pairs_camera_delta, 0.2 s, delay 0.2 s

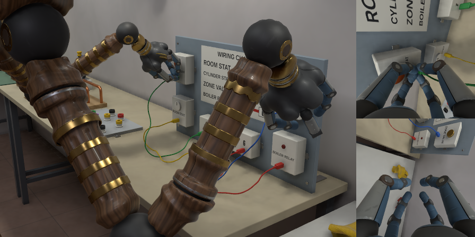R 280 -3 937, 46 44 77, 84 -49 -22, 38, tips 0 -29 179, 29 0 179, 0 28 179, -29 0 179. L -14 -177 1718, 60 46 66, 11 77 -63, 5, tips 0 16 177, 5 3 171, -3 -9 172, -18 -6 176. Base. Camera 632, -1 -95 -30

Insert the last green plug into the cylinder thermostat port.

R: position x=+2 y=+1 z=+2 rotation rx=+0.0 ry=+0.0 rz=+0.1 grip=-1 thumb thumb_x=+0 thumb_y=+0 thumb_z=+0 index index_x=+0 index_y=+0 index_z=+0 middle middle_x=+0 middle_y=+0 middle_z=+0 ring ring_x=+0 ring_y=+0 ring_z=+0 | L: position x=-1 y=+2 z=-1 rotation rx=+0.1 ry=+0.2 rz=-0.2 grip=+5 thumb thumb_x=+0 thumb_y=+3 thumb_z=+0 index index_x=+2 index_y=+0 index_z=+1 middle middle_x=+0 middle_y=-3 middle_z=+1 ring ring_x=-2 ring_y=+0 ring_z=+1 | base forward=+1 left=+0 turn_left=-0.1
